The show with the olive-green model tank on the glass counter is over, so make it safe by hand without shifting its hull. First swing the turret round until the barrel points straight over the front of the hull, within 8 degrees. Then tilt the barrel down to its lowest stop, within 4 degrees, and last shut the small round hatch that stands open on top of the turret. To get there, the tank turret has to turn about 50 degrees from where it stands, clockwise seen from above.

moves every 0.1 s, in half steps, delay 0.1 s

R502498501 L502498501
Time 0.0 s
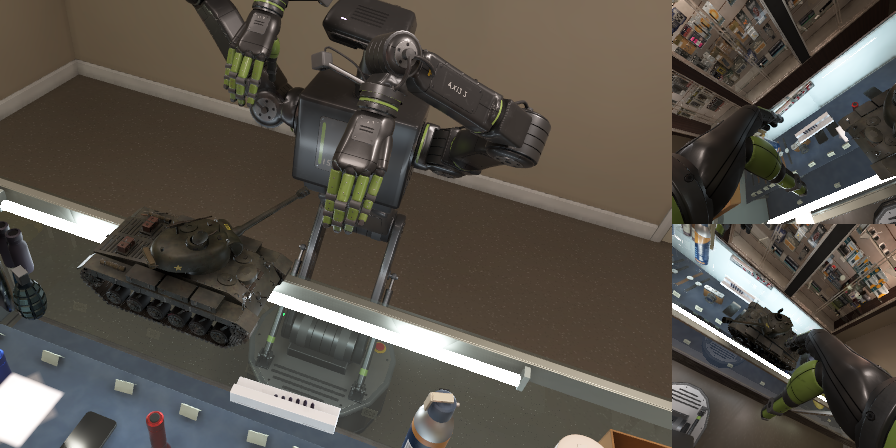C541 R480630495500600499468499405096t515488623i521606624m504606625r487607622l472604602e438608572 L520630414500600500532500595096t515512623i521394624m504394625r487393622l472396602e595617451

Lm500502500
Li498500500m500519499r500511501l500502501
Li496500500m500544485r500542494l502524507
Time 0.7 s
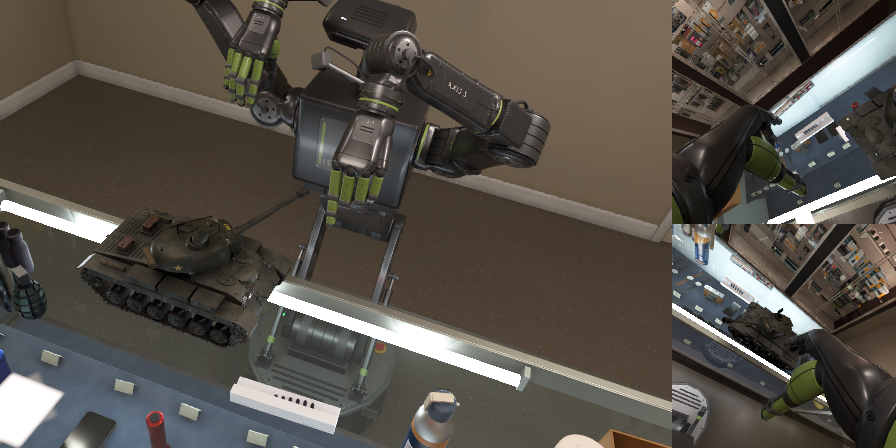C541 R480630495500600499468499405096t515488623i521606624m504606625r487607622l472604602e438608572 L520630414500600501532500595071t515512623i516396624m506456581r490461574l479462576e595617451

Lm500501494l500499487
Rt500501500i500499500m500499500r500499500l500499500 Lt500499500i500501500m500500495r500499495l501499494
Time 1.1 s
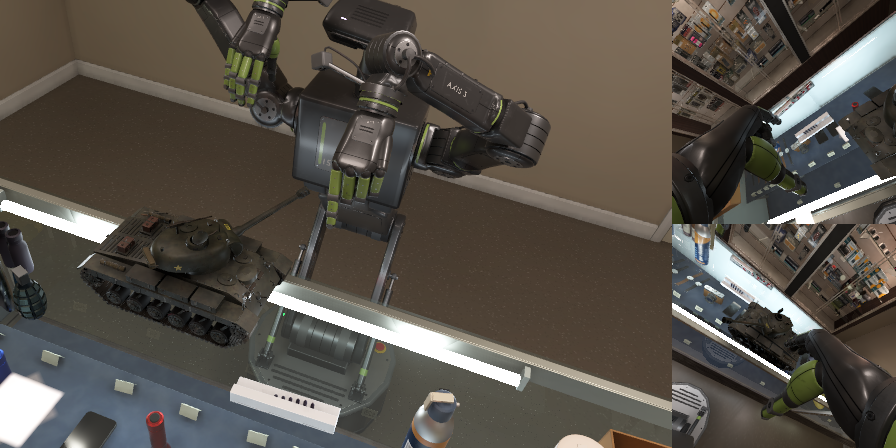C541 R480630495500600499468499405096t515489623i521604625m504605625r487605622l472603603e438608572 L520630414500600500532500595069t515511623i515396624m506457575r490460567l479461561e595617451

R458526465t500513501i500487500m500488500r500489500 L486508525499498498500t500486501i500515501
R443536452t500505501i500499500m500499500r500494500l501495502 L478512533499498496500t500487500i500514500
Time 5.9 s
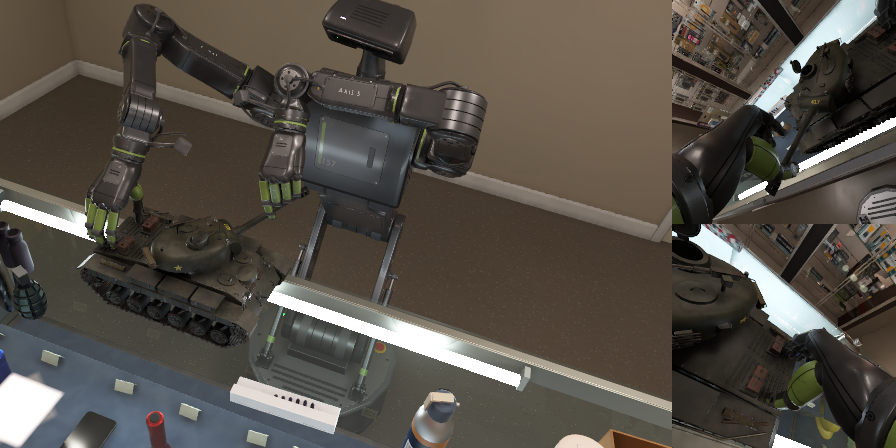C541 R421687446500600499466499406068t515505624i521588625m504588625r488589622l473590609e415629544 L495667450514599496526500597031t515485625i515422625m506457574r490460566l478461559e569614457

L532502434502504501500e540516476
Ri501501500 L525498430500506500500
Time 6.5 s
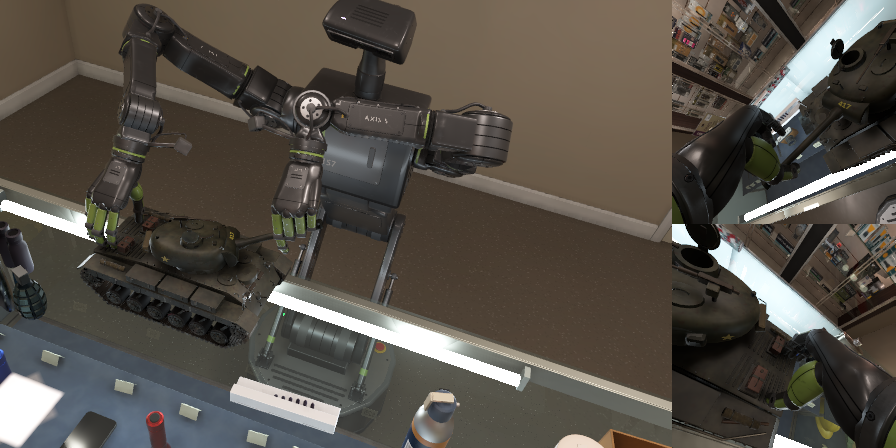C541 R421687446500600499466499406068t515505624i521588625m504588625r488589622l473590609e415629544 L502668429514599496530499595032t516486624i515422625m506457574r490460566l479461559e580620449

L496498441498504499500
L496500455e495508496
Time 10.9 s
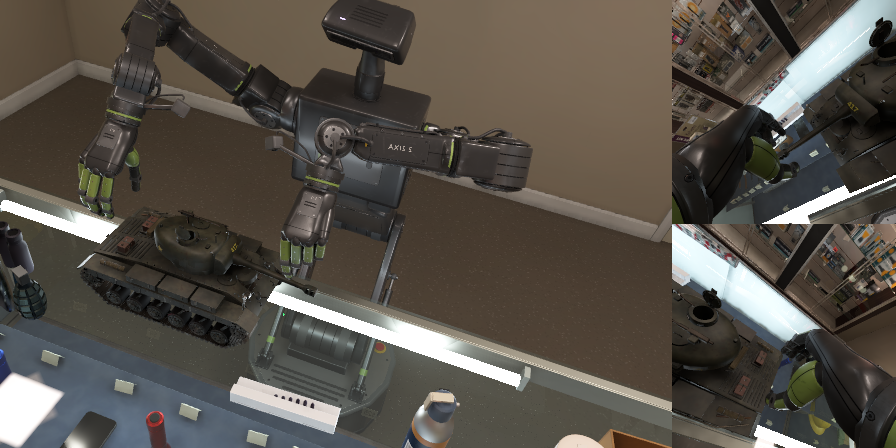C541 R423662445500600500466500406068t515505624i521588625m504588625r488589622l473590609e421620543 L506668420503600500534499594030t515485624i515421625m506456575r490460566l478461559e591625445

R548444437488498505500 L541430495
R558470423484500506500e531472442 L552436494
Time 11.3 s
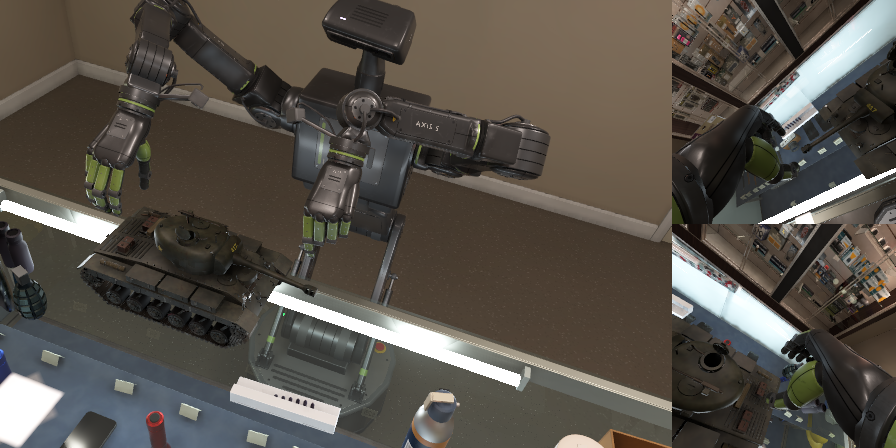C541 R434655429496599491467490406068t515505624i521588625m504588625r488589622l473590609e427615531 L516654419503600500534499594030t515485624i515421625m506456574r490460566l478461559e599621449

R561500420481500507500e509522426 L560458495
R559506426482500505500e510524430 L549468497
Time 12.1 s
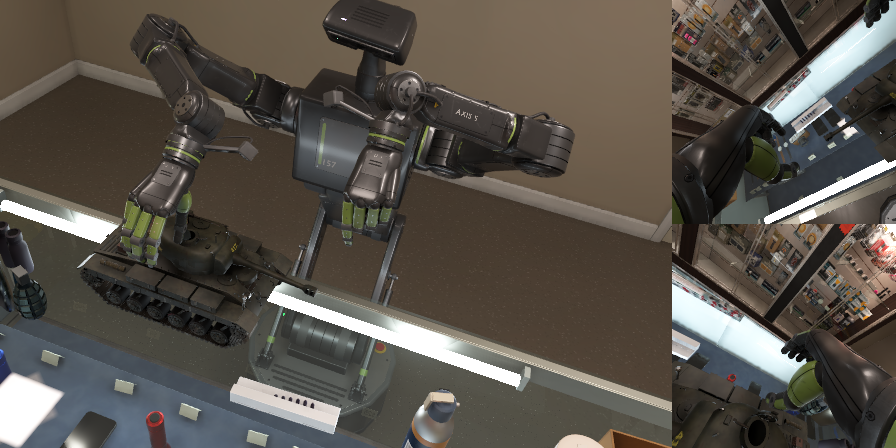C541 R450662411491597476467474409068t515505624i521588625m504588625r488589622l473590609e428622515 L527647417503600500534499594030t515485624i515421625m506456574r490460566l478461559e607620451

R501498502
hold
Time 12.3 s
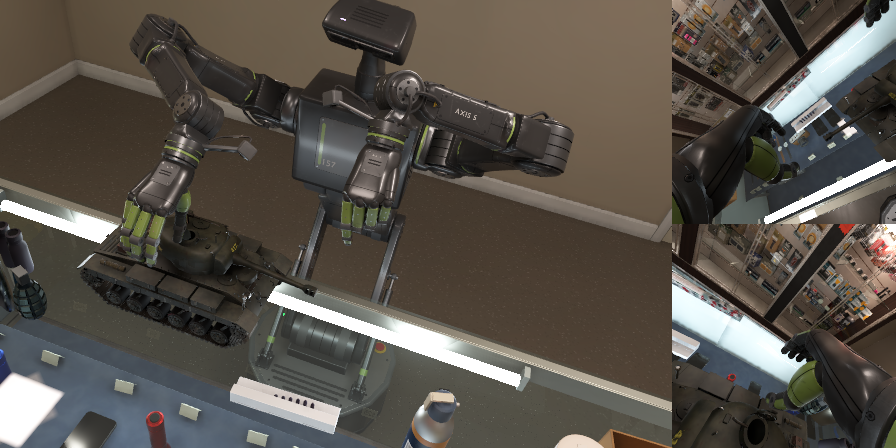C541 R449662411491597476467474409068t515505624i521588625m504588625r488589622l473590609e428622515 L527647418503600500534499594030t515485624i515421625m506456574r490460566l478461559e607620451

hold
L499500502
hold
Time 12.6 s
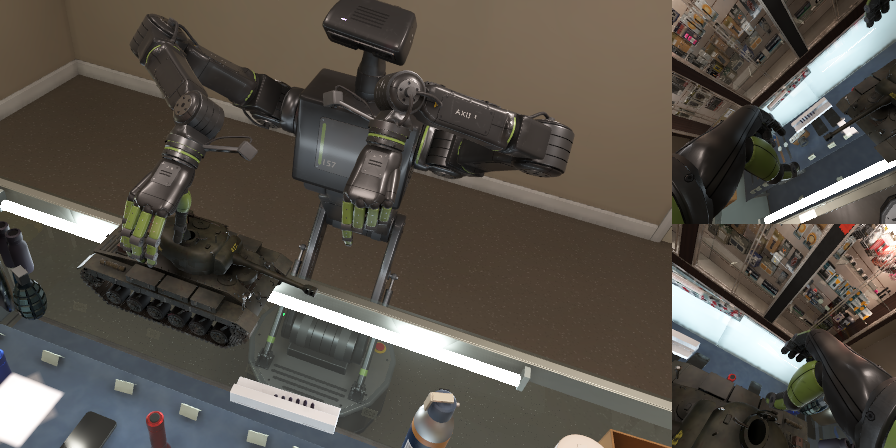C541 R450662411491597476467474409068t515505624i521588625m504588625r488589622l473590609e428622515 L527647417503600500534499594030t515485624i515421625m506456574r490460566l479461559e607620451

R501500502
hold
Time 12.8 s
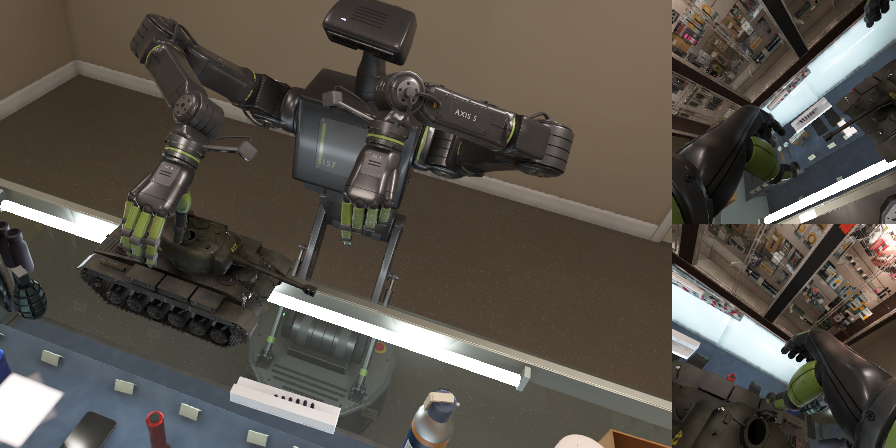C541 R449662411491597476467474409068t515505624i521588625m504588625r488589622l473590609e428622515 L527647417503600500534499594030t515485624i515421625m506456574r490460566l478461559e607620451

R501498502
hold
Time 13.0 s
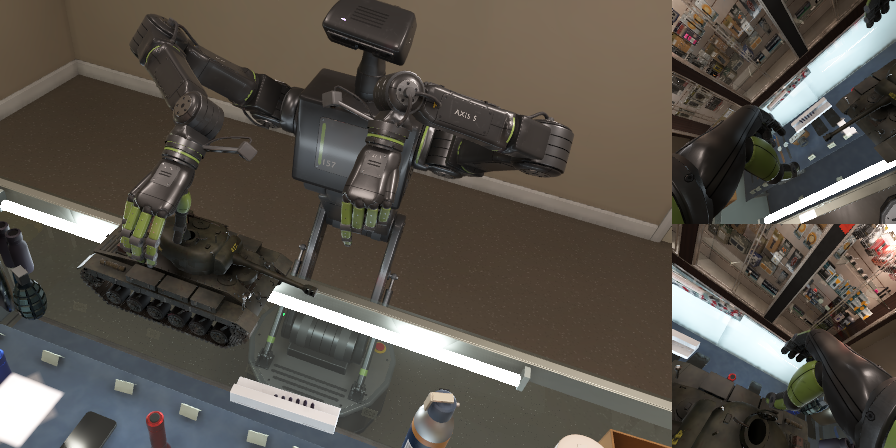C541 R449662411491597476467474409068t515505624i521588625m504588625r488589622l473590609e428622515 L527647417503600500534499594030t515485624i515421625m506456574r490460566l479461559e607620451

R501496504
R504498509498500501500
R505498512
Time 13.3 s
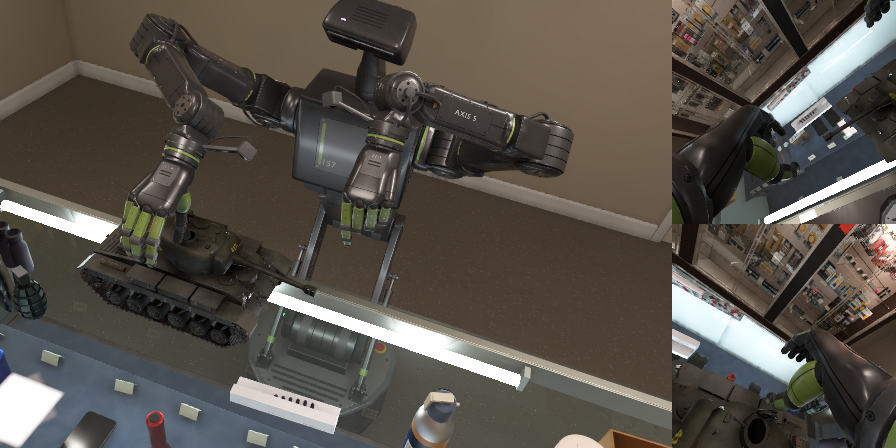C541 R449662411491597476467474409068t515505624i521588625m504588625r488589622l473590609e428622515 L527647417503600500534499594030t515485624i515421625m506456574r490460566l478461559e607620451

R506498514498500501500
R506498514
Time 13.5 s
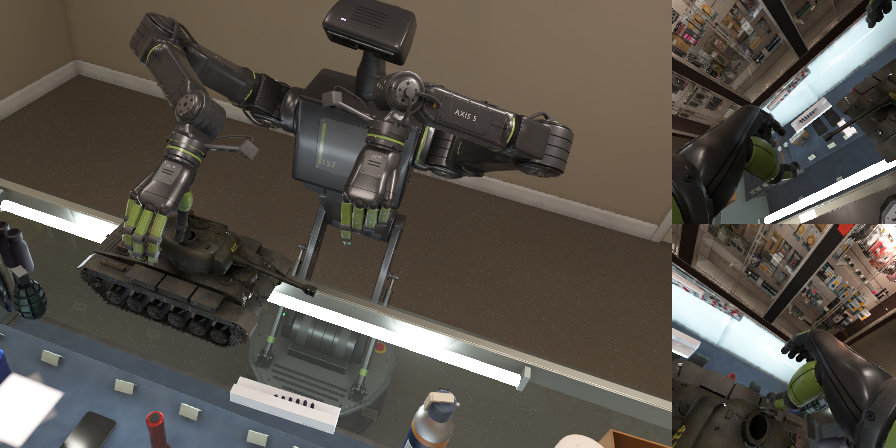C541 R450662412490596475468473409068t515505624i521588625m504588625r488589622l473590609e428622516 L527647417503600500534499594030t515485624i515421625m506456574r490460566l478461559e607620451

R506496514498500499500
R505494512
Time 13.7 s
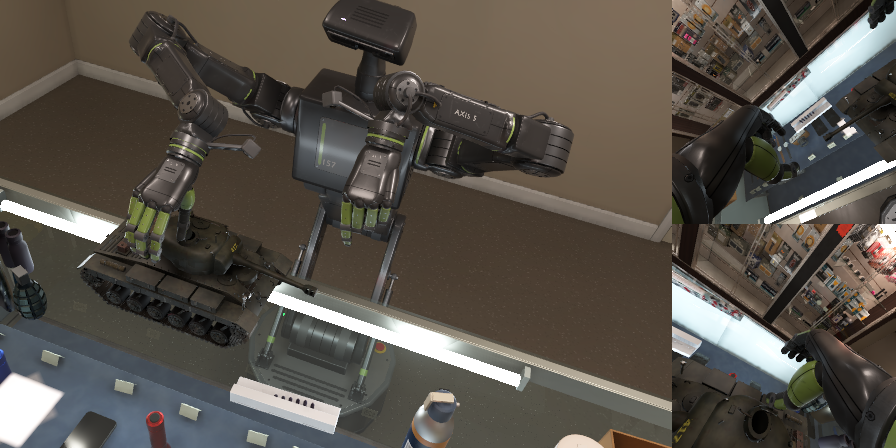C541 R450662414490596474467472410068t515505624i521588625m504588625r488589622l473590609e427621517 L527647417503600500534499594030t515485624i515421625m506456574r490460566l479461559e607620451

R505494512
R505496512
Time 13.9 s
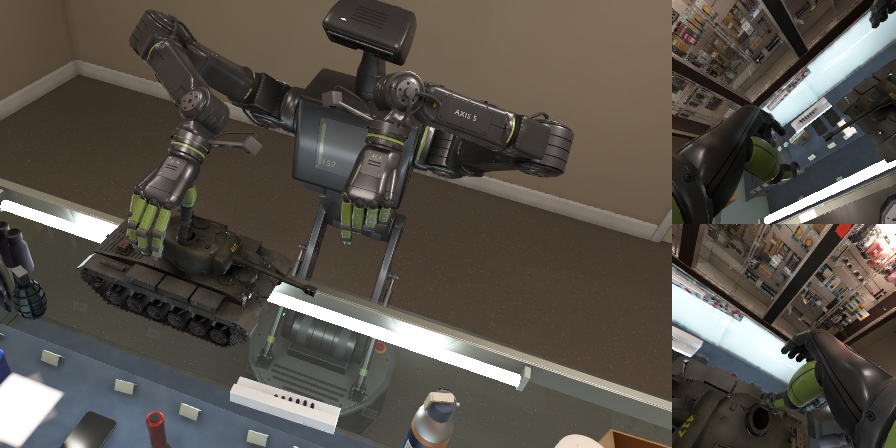C541 R451661415491596474467472410068t515506624i521588625m504588625r488589622l473590609e427621518 L527647417503600500534499594030t515485624i515421625m506456574r490460566l478461559e607620451

R505496512
R504498514
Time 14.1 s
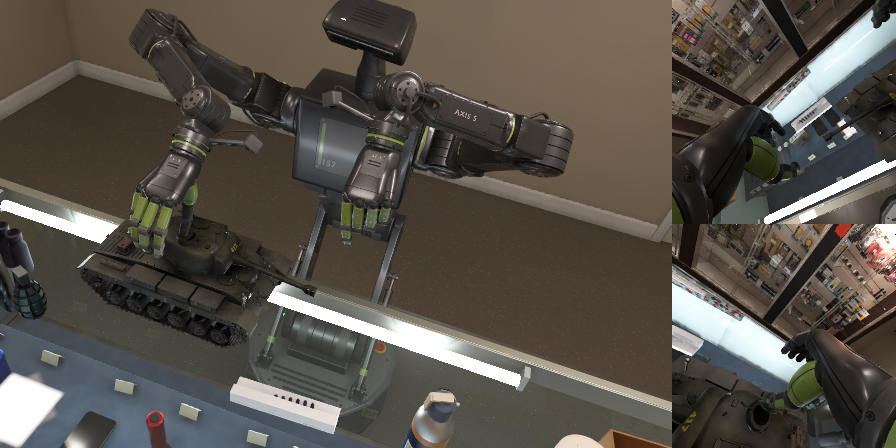C541 R451661416491596474467472410068t515506624i521588625m504588625r488589622l473590609e427621519 L527647417503600500534499594030t515485624i515421625m506456574r490460566l478461559e607620451

R504498514
R505500512
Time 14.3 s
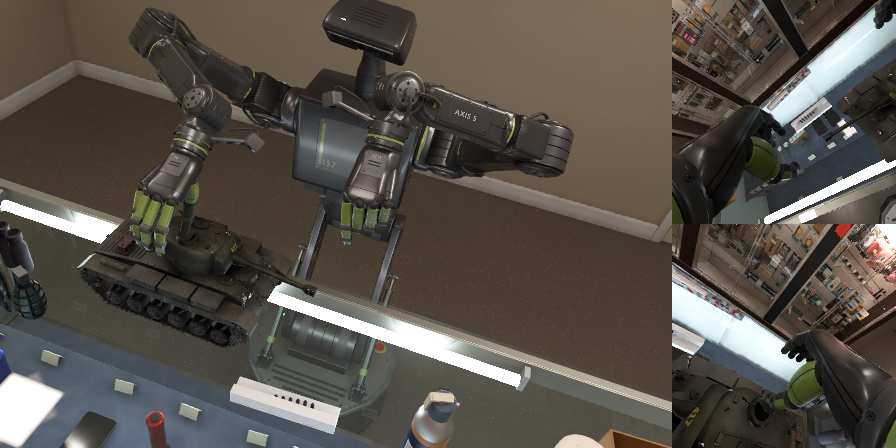C541 R452661417491596474467472410068t515506624i521588625m504588625r488589622l473590609e426621520 L527647417503600500534499594030t515485624i515421625m506456574r490460566l478461559e607620451

R505502512
R505504512
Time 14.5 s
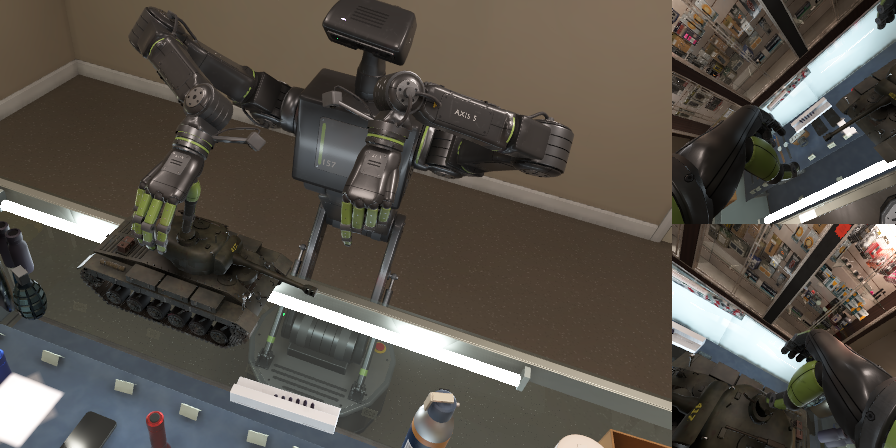C541 R452662418491596474467472410068t515506624i521588625m504588625r488589622l473590609e426621520 L527647417503600500534499594030t515485624i515421625m506456574r490460566l479461559e607620451

R504504509
R504506507
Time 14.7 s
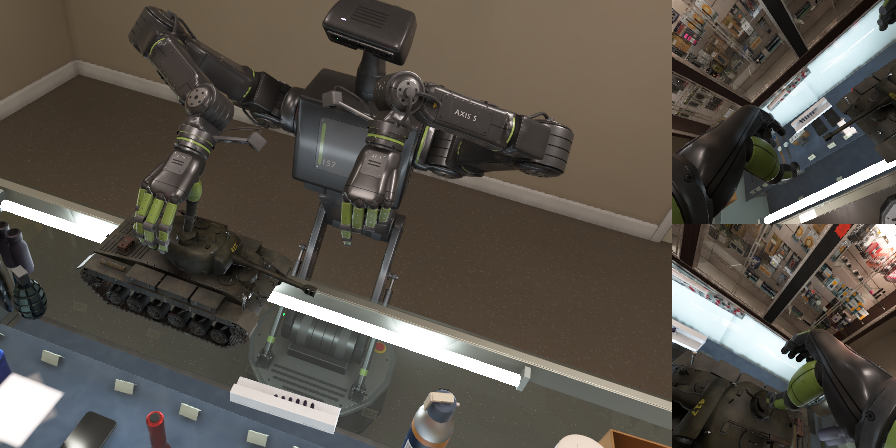C541 R452662419491596474467472410068t515506624i521588625m504588625r488589622l473590609e426621521 L527647417503600500534499594030t515485624i515421625m506456574r490460566l478461559e607620451

R504506507
R503506505
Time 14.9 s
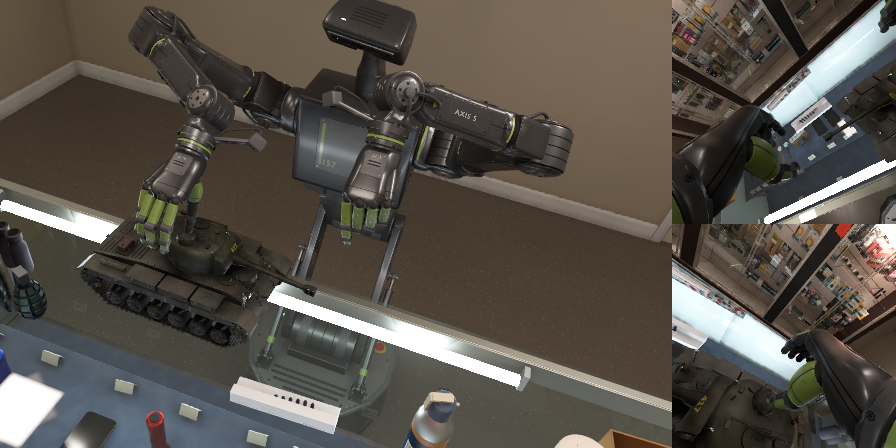C541 R453663420491596474467472410068t515506624i521588625m504588625r488589622l473590609e426621521 L527647417503600500534499594030t515485624i515421625m506456574r490460566l478461559e607620451

R501498502
Rt500498500
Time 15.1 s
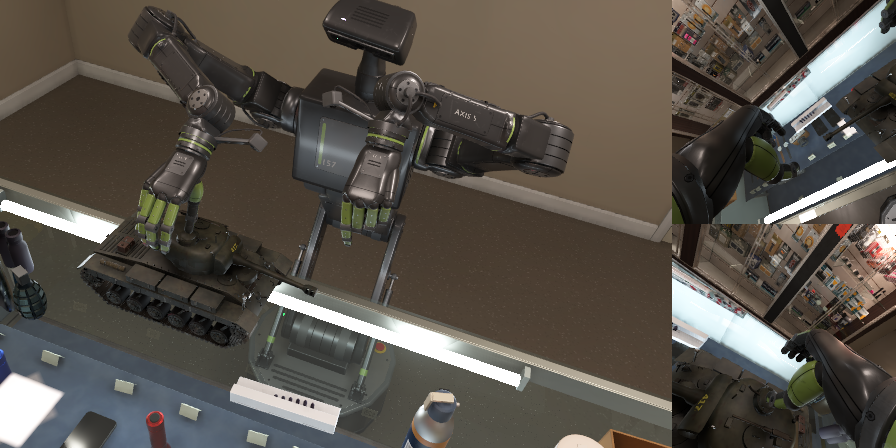C541 R453663420491596474467472410067t515507624i521588625m504588625r488589622l473590609e426621522 L527647418503600500534499594030t515485624i515421625m506456574r490460566l478461559e607620451

hold
hold
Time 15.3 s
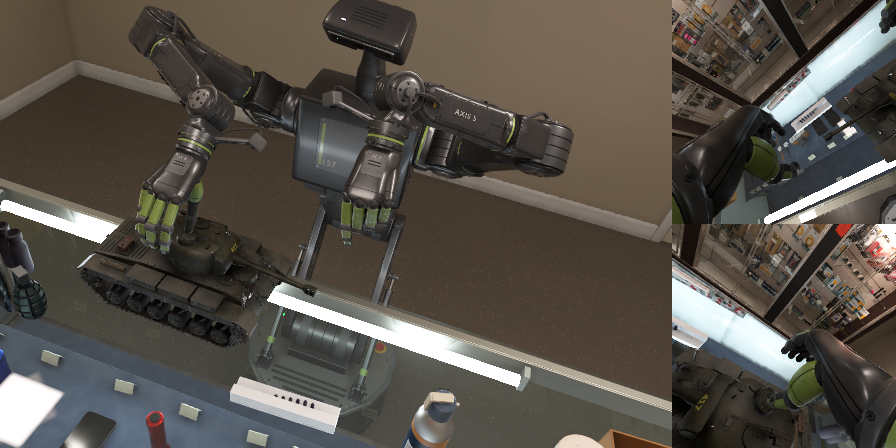C541 R453663420491596474467472410068t515506624i521588625m504588625r488589622l473590609e426621522 L527647417503600500534499594030t515485624i515421625m506456574r490460566l479461559e607620451

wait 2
R503472503
R501442504
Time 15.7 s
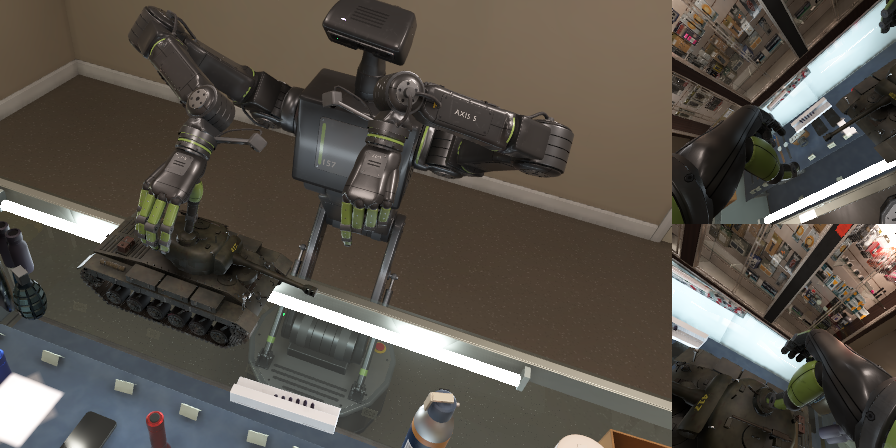C541 R453663420491596474467472410068t515506624i521588625m504588625r488589622l473590609e426621522 L527647417503600500534499594030t515485624i515421625m506456574r490460566l478461559e607620451

R492414512
R480404519e504486522
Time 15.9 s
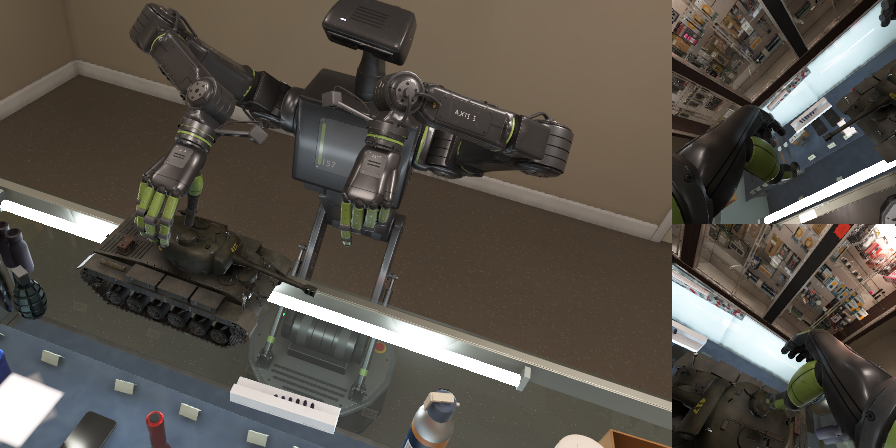C541 R452655420491596474467472410068t515505624i521588625m504588625r488589622l473590609e427618524 L527647417503600500534499594030t515485624i515421625m506456574r490460566l479461559e607620451

R464406531e494494529
R451420540500498500500
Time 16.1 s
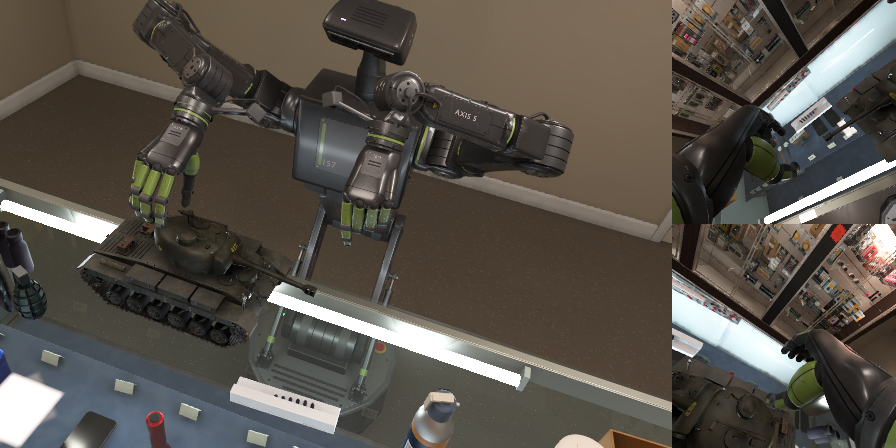C541 R451647422491596474467472410068t515505624i521588625m504588625r488589622l473590609e427617525 L527647417503600500534499594030t515485624i515421625m506456574r490460566l478461559e607620451

R453438539
R464458531
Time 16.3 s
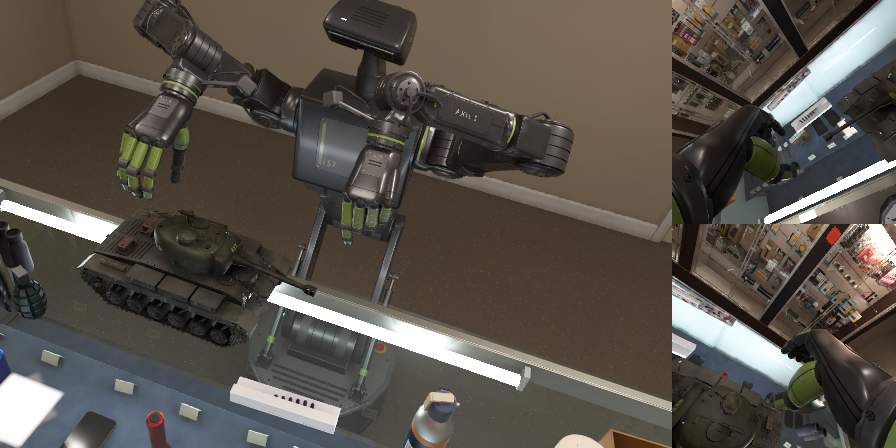C541 R445638426491596474468472410068t515505624i521588625m504588625r488589622l473590609e426617529 L527647417503600500534499594030t515485624i515421625m506456574r490460566l479461559e607620451

R482478518
R496492505
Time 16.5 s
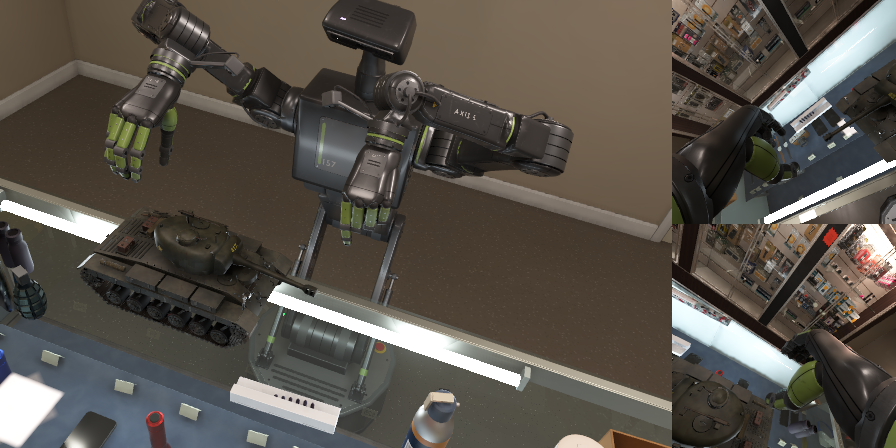C541 R441634429491596474468472409068t515505624i521588625m504588625r488589622l473590609e425617532 L527647418503600500534499594030t515485624i515421625m506456574r490460566l478461559e607620451

hold
R504498501
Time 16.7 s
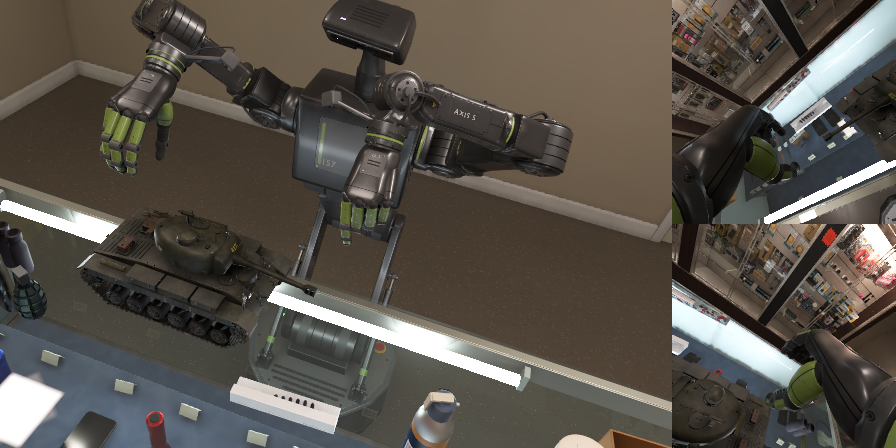C541 R440633430491596474468472409068t515505624i521588625m504588625r488589622l473590609e425617533 L527647418503600500534499594030t515485624i515421625m506456574r490460566l478461559e607620451

hold
hold
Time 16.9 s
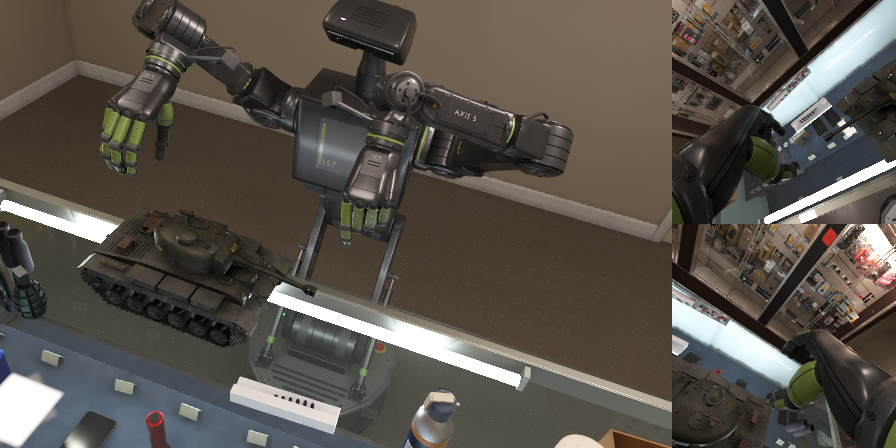C541 R440633430491596474468472409068t515505624i521588625m504588625r488589622l473590609e425617533 L527647417503600500534499594030t515485624i515421625m506456574r490460566l478461559e607620451

R503496503
R503496503
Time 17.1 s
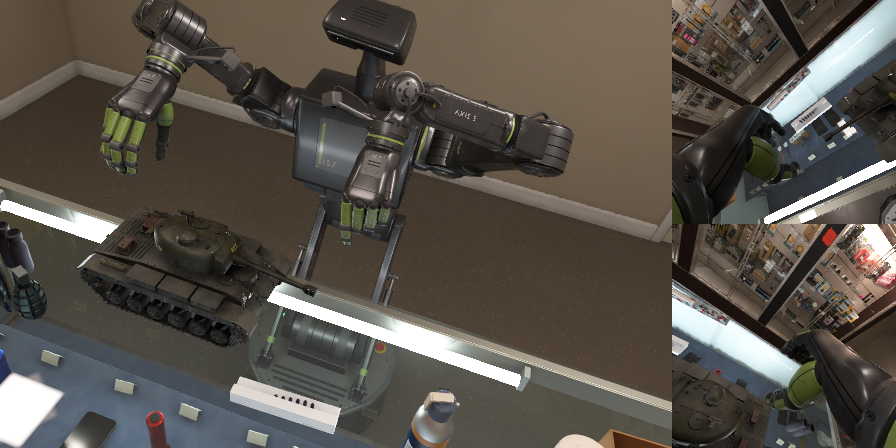C541 R440633430491596474468472409068t515505624i521588625m504588625r488589622l473590609e425617533 L527647417503600500534499594030t515485624i515421625m506456574r490460566l478461559e607620451

hold
hold
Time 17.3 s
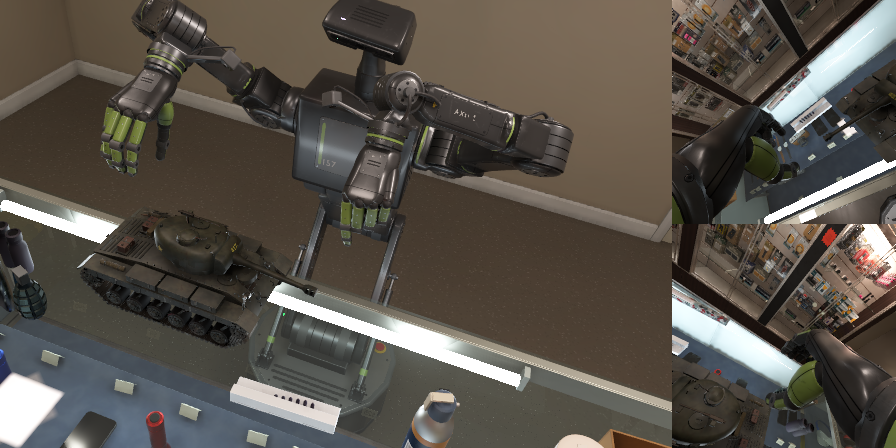C541 R440633430491596474468472409068t515505624i521588625m504588625r488589622l473590609e425617533 L527647417503600500534499594030t515485624i515421625m506456574r490460566l478461559e607620451

hold
hold
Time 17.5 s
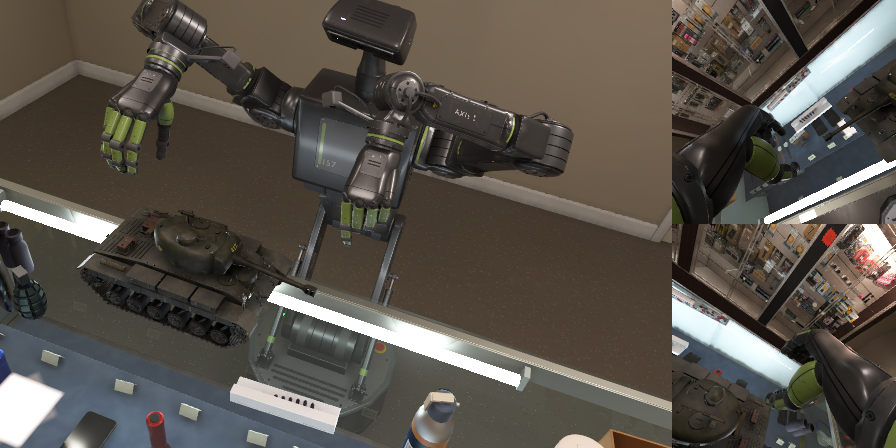C541 R440633430491596474468472409068t515505624i521588625m504588625r488589622l473590609e425617533 L527647417503600500534499594030t515485624i515421625m506456574r490460566l478461559e607620451

hold
hold
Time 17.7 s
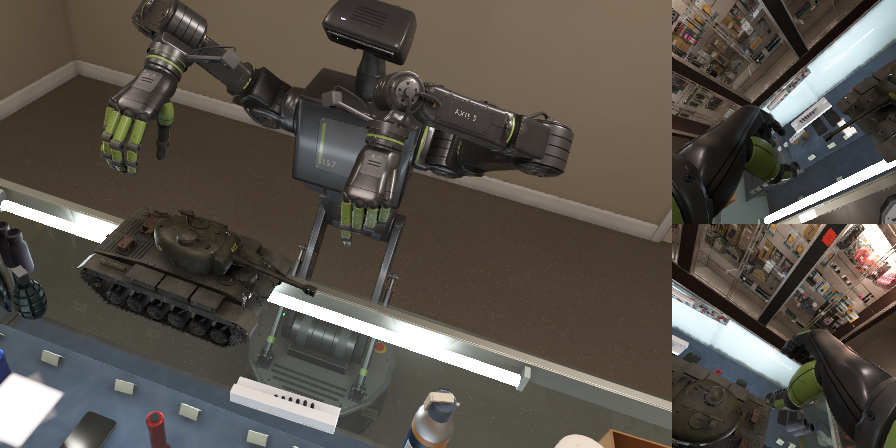C541 R440633430491596474468472409068t515505624i521588625m504588625r488589622l473590609e425617533 L527647417503600500534499594030t515485624i515421625m506456574r490460566l478461559e607620451

done
